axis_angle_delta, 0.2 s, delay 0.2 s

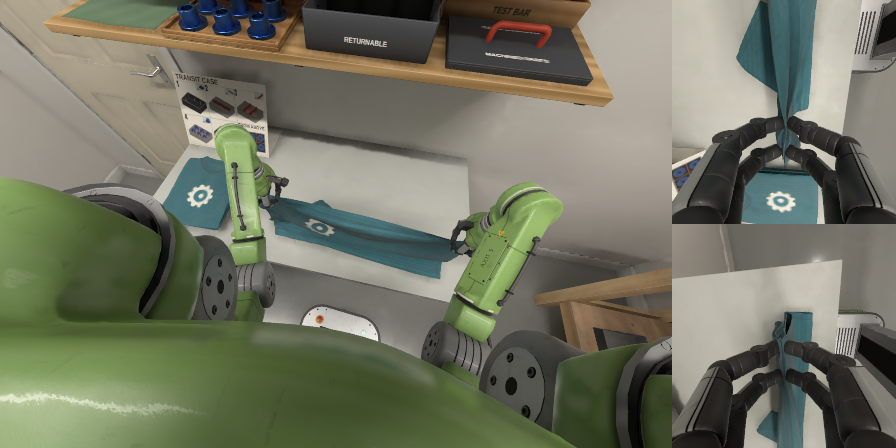R 420 -269 219, 12 0 -99, -99 0 -12, 1, tips 18 -10 144, 18 7 143, -18 8 144, -18 -8 144. L 420 326 219, 12 0 -99, -99 1 -12, 1, tips 18 10 144, 18 -7 143, -18 -9 144, -18 9 144. Base. Camera 90 17 830, 43 12 -90, 27 -96 0

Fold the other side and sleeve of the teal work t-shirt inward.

right position: 0.1 0.0 0.0; rotation: -0.22 0.97 0.02 0.1; gripper: 0.0; thumb: 0.0 2.3 -1.3; index: 0.0 -3.1 -2.0; middle: 0.0 -3.3 -2.2; ring: 0.0 3.3 -2.1
left position: 0.1 0.0 0.0; rotation: -0.10 0.99 0.12 0.1; gripper: 0.0; thumb: 0.0 -2.2 -1.3; index: 0.0 3.1 -2.1; middle: 0.0 3.4 -2.3; ring: 0.0 -3.3 -2.2
base: 0.0 0.0 0.0
